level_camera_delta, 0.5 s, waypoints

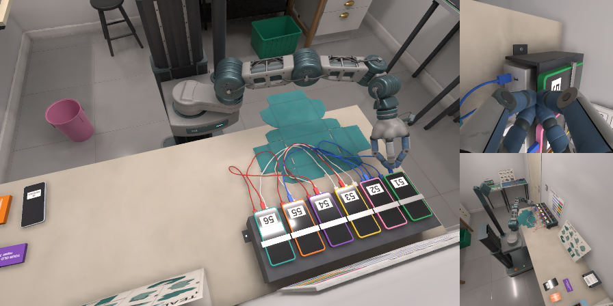R 577 733 394, 24 65 -72, -53 -54 -66, 1, tips 0 -11 160, 11 0 159, 0 10 159, -12 0 159. Base. Camera 1668, 2 86 50, 100 -2 0

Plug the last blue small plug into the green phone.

R497500486499502500499t500511495i488500494m500488494r513500493 B500500500
